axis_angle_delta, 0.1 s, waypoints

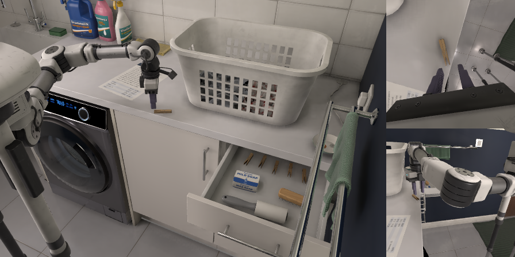R 681 -201 201, -1 0 -100, -89 -46 1, 35. Camera -216 -797 906, 71 34 -62, 42 -91 0

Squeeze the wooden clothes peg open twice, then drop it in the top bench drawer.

position: 0.1 0.0 0.0; rotation: -0.33 -0.59 0.74 0.2; gripper: 3.5
